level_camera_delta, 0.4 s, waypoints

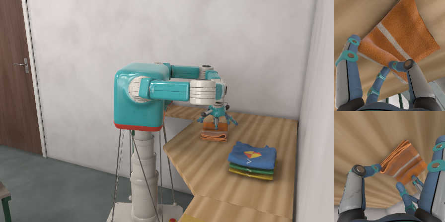R 257 454 1328, 8 92 39, 23 -40 89, 46, tips 0 -30 123, 96 0 109, 0 30 123, -96 0 109. L 274 495 1476, 0 100 -1, -20 -1 -98, 2, tips 0 8 120, 75 0 122, 0 -7 121, -76 0 122. Base. Camera 564, 0 28 96, 100 0 0

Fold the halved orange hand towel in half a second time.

R500500500500500500501t500500500i500500500m500500500r499500499 L501503504510500498498t500503501i513500493m500500499r487500493 B500500500
